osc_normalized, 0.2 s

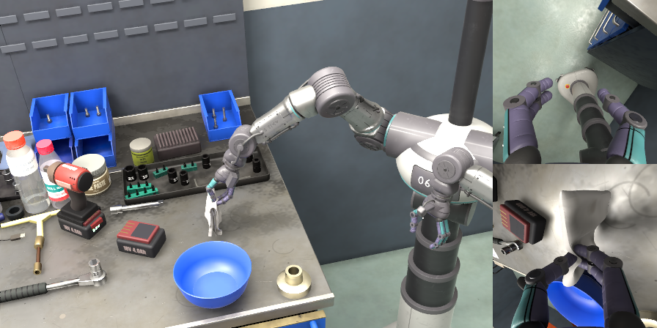R 348 -444 107, 33 -33 -88, -63 63 -47, 0, tips 0 -3 93, 8 5 96, -8 5 96. L 260 30 132, 23 -13 -97, -35 -94 5, 45, tips 0 29 96, 8 -27 97, -8 -28 97. Camera 1176 256 985, -66 -48 -58, -55 83 -7

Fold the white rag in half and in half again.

[0.000, 0.000, 0.000, 0.000, 0.000, 0.000, 1.00, 0.000, 0.000, 0.000, 0.000, 0.000, 0.000, 0.000, 0.000, 0.000, 0.000, 0.000, 0.000, 0.000, 0.000, 0.000, -0.09, 0.000, 0.000, 0.000, 0.000, 0.000, 0.000, 0.000, 0.000, 0.000]
